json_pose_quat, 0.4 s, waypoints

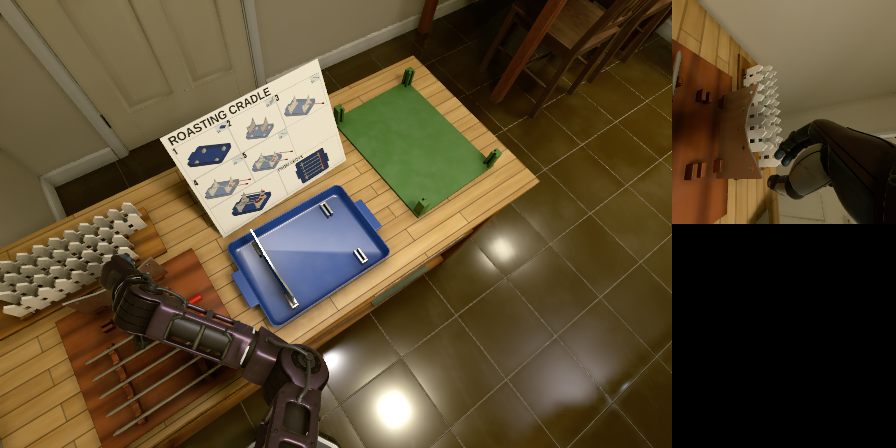R 518 -421 964, 19 -47 -87, 98 18 11, 19, tips 12 24 105, 20 55 105, 6 55 106, -9 34 55, -18 32 50. Base. Camera 104 -372 1695, 12 -40 -91, -91 -41 6
{"arm": {"position": [0.518, -0.421, 0.964], "rotation": [0.230, 0.628, 0.733, -0.121], "gripper": 0.019, "thumb": [0.012, 0.024, 0.105], "index": [0.020, 0.055, 0.105], "middle": [0.006, 0.055, 0.106], "ring": [-0.009, 0.034, 0.055], "little": [-0.018, 0.032, 0.050]}, "base": [0.000, 0.000, 0.000]}

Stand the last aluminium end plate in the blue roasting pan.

{"arm": {"position": [0.582, -0.384, 0.950], "rotation": [0.214, 0.778, 0.564, -0.175], "thumb": [0.013, 0.023, 0.105], "index": [0.020, 0.056, 0.106], "little": [-0.017, 0.032, 0.049]}}
